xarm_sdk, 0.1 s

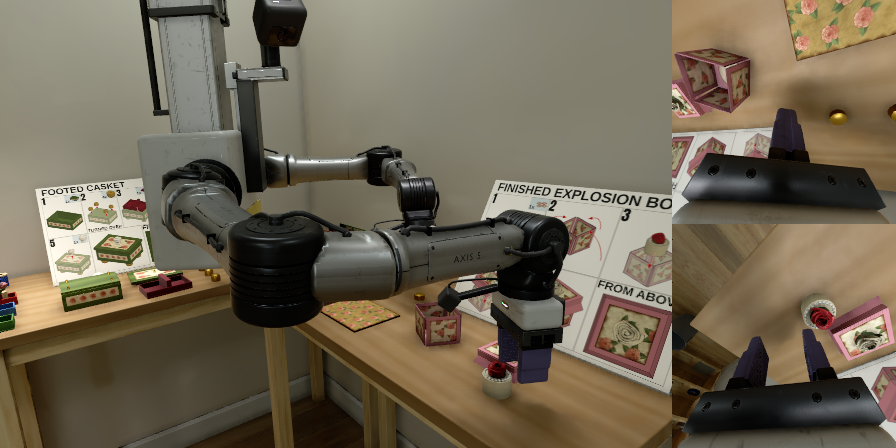R 541 -442 875, 0 0 -100, -12 99 0, 44. L 461 -96 883, 3 -24 -97, -12 96 -25, 0. Base. Camera 316 -1012 1207, -3 98 -22, 100 2 -5
right.set_servo_cartesian([540.9, -441.8, 874.5, -180.0, -0.2, -173.2])
right.set_gripper_position(402)
left.set_servo_cartesian([460.7, -96.4, 882.8, -165.7, 0.1, -173.0])
left.set_gripper_position(0)
base.move(0.0, 0.0, 0.0)

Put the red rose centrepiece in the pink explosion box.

right.set_servo_cartesian([532.5, -417.6, 871.5, -180.0, -0.2, -173.2])
left.set_servo_cartesian([460.6, -96.4, 882.8, -165.7, 0.1, -173.0])
left.set_gripper_position(1)
base.move(-0.1, -0.1, 0.0)
